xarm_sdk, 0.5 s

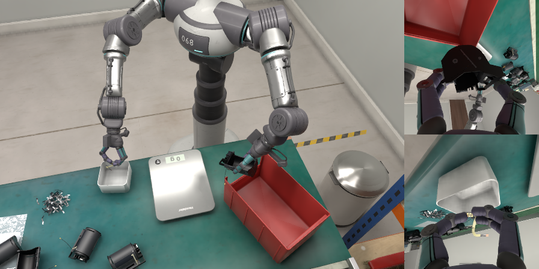R 520 -22 828, 53 23 -82, -25 96 11, 6, tips 0 -10 84, 8 5 83, -8 9 86. L 398 327 958, 29 -38 -88, 94 -6 34, 51, tips 0 32 96, 8 -31 97, -8 -30 97. Camera 809 466 1613, -52 -33 -79, -53 85 0
right.set_servo_cartesian([520.3, -21.6, 828.4, 172.2, 34.5, -170.1])
right.set_gripper_position(66)
right.move_thumb(0.0, -10.4, 83.6)
right.move_index(7.6, 5.4, 83.4)
right.move_middle(-7.6, 9.3, 85.8)
left.set_servo_cartesian([398.1, 327.4, 957.8, 159.1, 19.7, 79.3])
left.set_gripper_position(524)
left.move_thumb(0.0, 31.9, 95.8)
left.move_index(7.6, -31.5, 96.9)
left.move_middle(-7.6, -29.9, 96.9)

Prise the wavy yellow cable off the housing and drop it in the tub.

right.set_servo_cartesian([520.1, -21.5, 828.5, 172.2, 34.5, -170.1])
right.set_gripper_position(0)
right.move_thumb(0.0, -7.9, 82.2)
right.move_index(7.6, 5.6, 83.5)
right.move_middle(-7.6, 5.0, 83.4)
left.set_servo_cartesian([379.5, 387.2, 873.5, 164.4, 20.9, 79.5])
left.set_gripper_position(372)
left.move_thumb(0.0, 7.8, 91.3)
left.move_index(7.6, -8.5, 93.0)
left.move_middle(-7.6, -8.0, 93.0)
